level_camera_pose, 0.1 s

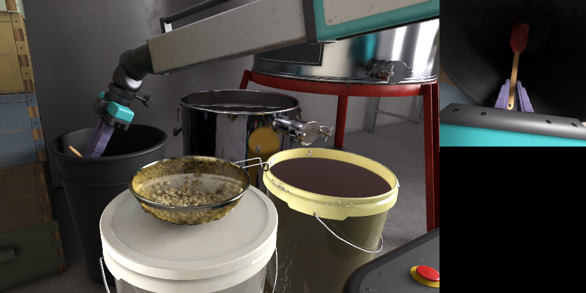R -329 303 742, -46 87 -17, 59 15 -80, 17. Camera 632, 0 33 94, 100 -1 0
R418576436454587483559515420017

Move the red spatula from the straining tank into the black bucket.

R418581436454587483559515420000
